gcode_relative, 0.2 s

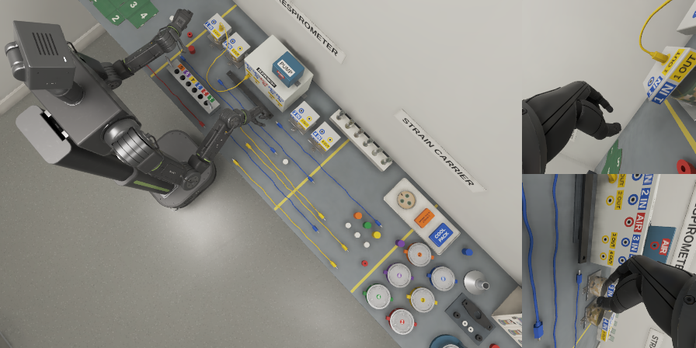R 518 -330 122, 26 -69 -68, 89 44 -10, 12, tips 13 22 104, 13 57 105, 5 37 62, -8 34 55, -18 34 49. L 582 256 166, 46 49 -74, -85 -1 -53, 12, tips 12 -22 104, 13 -57 106, 6 -37 62, -8 -34 55, -18 -33 50. Base. Camera 221 -631 1428, 9 10 -99, 74 -67 0

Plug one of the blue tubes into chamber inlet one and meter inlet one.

T1 G91 G1 X-9.0 Y-22.6 Z-9.6 A-0.3 B-0.9 C-5.1 S11.9
T2 G91 G1 X-15.0 Y3.6 Z-1.3 A4.1 B6.5 C1.8 S12.7
